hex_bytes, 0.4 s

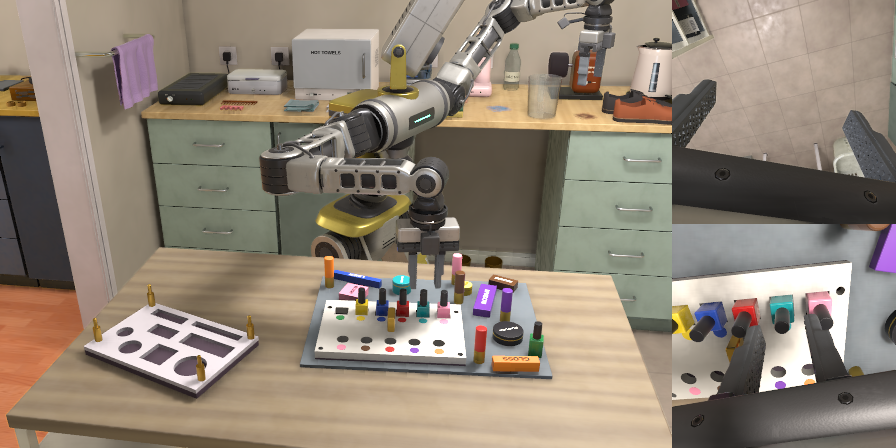R 154 641 1135, 0 100 0, 100 0 2, 35. L 658 411 1799, 0 100 0, 61 0 79, 110. Base. Camera 738, -1 42 91, 100 2 0

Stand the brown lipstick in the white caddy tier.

A2DAA17687ED81284FAEA800800800800800800000800800800
